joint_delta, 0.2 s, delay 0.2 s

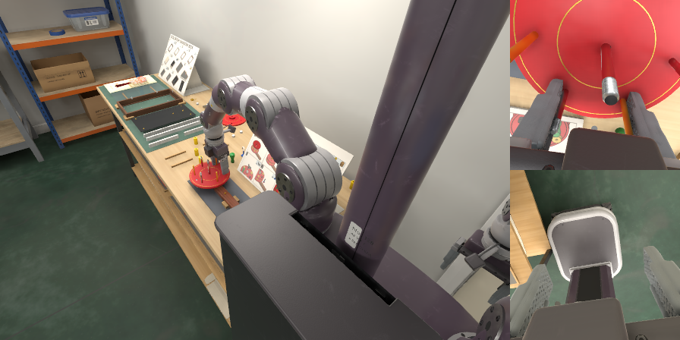R joints -17 18 29 119 0 14 17, 334 -104 154, 0 0 -100, 0 -100 0, 94. L joints 84 61 25 50 7 43 93, 136 703 60, 8 1 -100, -3 100 0, 63. Torso joints 774. Base. Camera -267 -78 755, 46 62 -64, 81 -59 0

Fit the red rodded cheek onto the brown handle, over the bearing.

L499506499496498499502490 B500500500
